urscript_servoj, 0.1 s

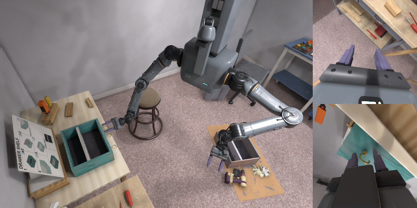R joints 34 31 -114 35 65 -44 -131, 568 -485 935, 91 -42 0, 27 58 -77, 47. L joints 82 79 -108 130 -40 -50 -48, 451 362 1116, 63 13 -77, 21 -98 0, 60. Torso joints 783. Base. Camera 1126 345 2222, -58 -37 -72, -58 81 5
servoj([0.5884, 0.5478, -1.9961, 0.6042, 1.1294, -0.7690, -2.2946]) # right
rq_move(126) # right
servoj([1.4252, 1.3842, -1.8921, 2.2652, -0.6934, -0.8658, -0.8392]) # left
rq_move(91) # left
set_torso([0.783])
set_base([0.000, 0.000, 0.0000])

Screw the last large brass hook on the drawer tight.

servoj([0.6471, 0.5426, -2.1769, 0.6095, 1.0920, -0.8964, -2.6473]) # right
rq_move(235) # right
servoj([1.4220, 1.3841, -1.8947, 2.2632, -0.6849, -0.8670, -0.8456]) # left
set_torso([0.785])
